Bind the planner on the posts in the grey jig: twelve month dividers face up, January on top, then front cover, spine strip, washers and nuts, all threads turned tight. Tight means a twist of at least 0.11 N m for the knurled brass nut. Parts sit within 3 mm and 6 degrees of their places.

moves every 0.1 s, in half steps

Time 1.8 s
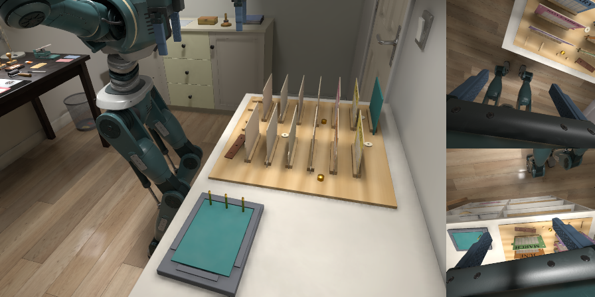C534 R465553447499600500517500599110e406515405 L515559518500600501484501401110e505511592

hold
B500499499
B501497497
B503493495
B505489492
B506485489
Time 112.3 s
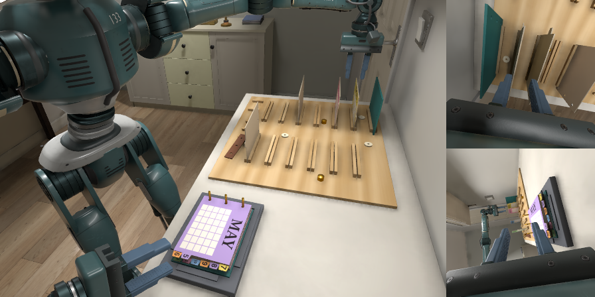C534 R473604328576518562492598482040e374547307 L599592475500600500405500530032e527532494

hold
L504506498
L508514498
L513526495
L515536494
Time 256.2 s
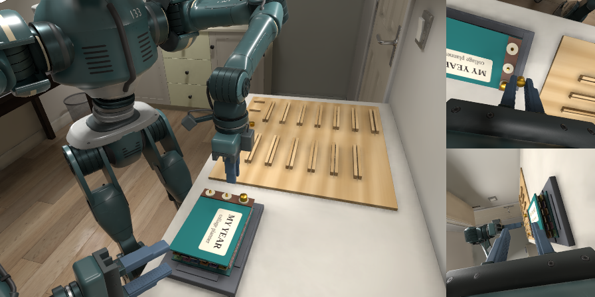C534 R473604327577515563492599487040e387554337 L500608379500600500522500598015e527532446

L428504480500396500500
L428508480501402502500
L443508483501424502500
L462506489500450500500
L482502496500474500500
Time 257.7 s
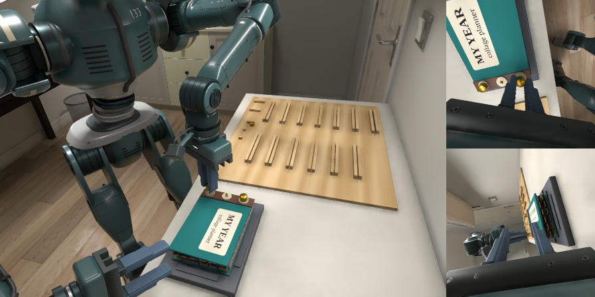C534 R473604327577515563492599487040e387554337 L488611377500600500432500574015e522531440

L500506500
L500506500
L500508500
L500508500
L500508500
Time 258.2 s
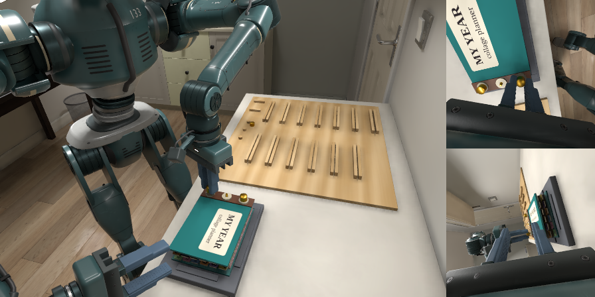C534 R473604327577515563492599487040e387554337 L488613377500600500432500574015e521532439

L500510500
L500512500
hold
hold
L500506500
L500502500
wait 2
L501502502
hold
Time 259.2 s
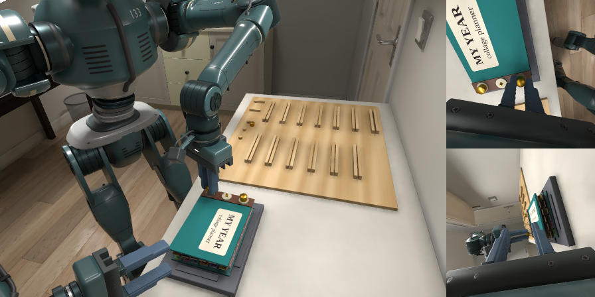C534 R473604327577515563492599487040e387554337 L488613377500600500432500574015e522532439

L499502503
hold
L497500499
hold
L498500496
hold
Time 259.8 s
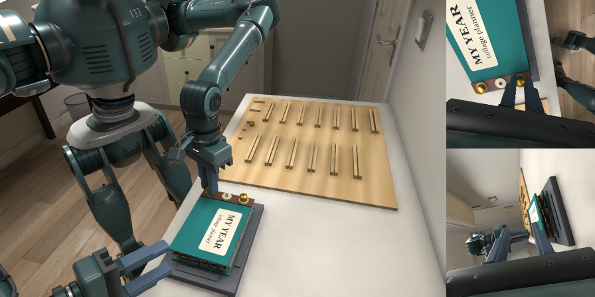C534 R473604327577515563492599487040e387554337 L488613377500600500432500574015e521532439

L500500496
L503500496
L504500498
L503500501
L502502504
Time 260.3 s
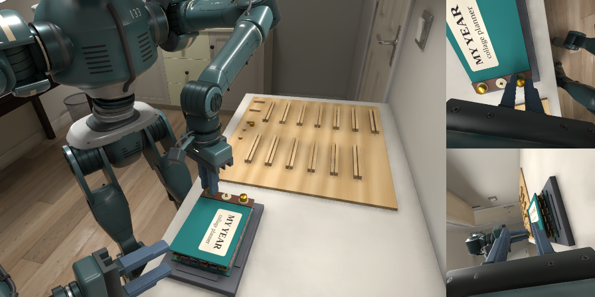C534 R473604327577515563492599487040e387554337 L488613377500600500432500574015e521532439

hold
L499502503
L498504501
L497506499
L499506498
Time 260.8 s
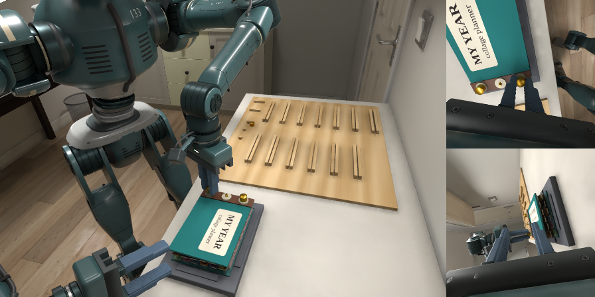C534 R473604327577515563492599487040e387554337 L488614377500600500432500574015e522533439

hold
hold
L499502498497516499500
L500502500497536499500
L500502500497570499500
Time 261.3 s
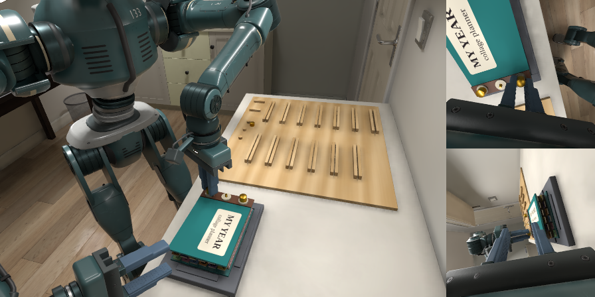C534 R473604327577515563492599487040e387554337 L488614377500600500438500579015e522533439

L500502500500598500500
L500502500500612500500
L500502500497614499500e504506503
L500502500497614499500
L500502500500614500500
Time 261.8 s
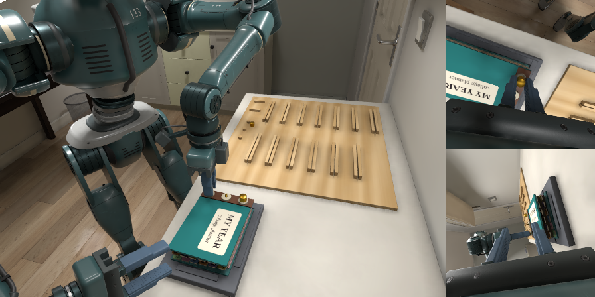C534 R473604327577515563492599487040e387554337 L488614377500600500533500594015e522535440

L500502500500616500500
L500502500500616500500
L501502502498614501500
L501502502498614501500
L501502502500616500500
